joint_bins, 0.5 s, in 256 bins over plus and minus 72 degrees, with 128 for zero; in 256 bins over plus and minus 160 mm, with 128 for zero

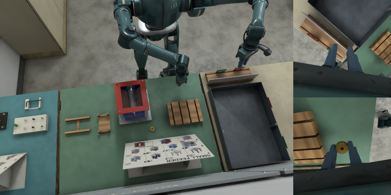R joints 109 1 -112 76 -68 71 -28, 486 56 117, 7 4 -100, -99 -11 -7, 27. L joints 138 58 -124 92 -76 89 56, 494 379 274, 23 8 -97, 48 -87 4, 24. Torso joints 405. Base. Camera 974 -195 1209, -35 4 -93, 12 99 0

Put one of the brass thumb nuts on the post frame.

136 147 140 144 121 136 61 0 128 128 128 128 128 128 128 55 128 128 128 128
